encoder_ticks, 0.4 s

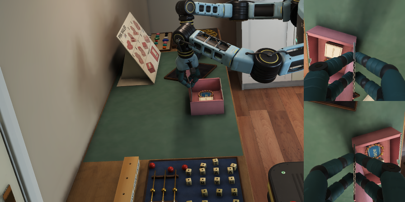R joints 89 15 -68 56 88 -99 -123, 589 -68 967, -1 25 -97, -96 26 7, 0, tips 19 -6 130, 19 7 130, -19 6 131, -19 -6 130. L joints 86 31 -64 62 88 -103 -133, 590 189 968, 0 -24 -97, 96 26 -7, 0, tips 18 6 130, 19 -6 131, -19 -7 131, -19 6 130. Torso joints 603. Base. Camera 536 1602 1640, 13 -88 -46, -99 -9 -11
3061,2222,1277,2687,3048,926,646,0,19,-6,130,19,7,130,-19,6,131,-19,-6,130,3030,2396,1323,2753,3046,879,538,0,18,6,130,19,-6,131,-19,-7,131,-19,6,130,603,0,0,2048

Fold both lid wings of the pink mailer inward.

3054,2272,1246,2878,2985,959,1191,0,19,19,113,19,-30,100,-19,-32,99,-19,30,100,2998,2458,1325,2959,2980,917,1069,0,18,-22,113,19,32,100,-19,31,101,-19,-30,101,607,0,0,2048
